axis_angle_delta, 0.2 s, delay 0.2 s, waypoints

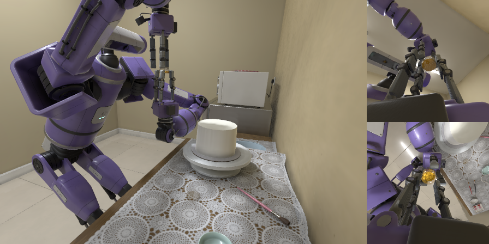R 320 86 415, 0 1 -100, 65 -76 0, 34. L 340 87 367, 0 0 100, 62 78 0, 39. Camera 684 -588 391, -35 90 -27, 93 37 3

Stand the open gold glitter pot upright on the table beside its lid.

right position: -0.1 0.0 0.0; rotation: -0.18 0.23 -0.96 0.3; gripper: 2.6
left position: 0.0 0.0 0.0; rotation: 0.00 0.02 1.00 0.4; gripper: 6.2
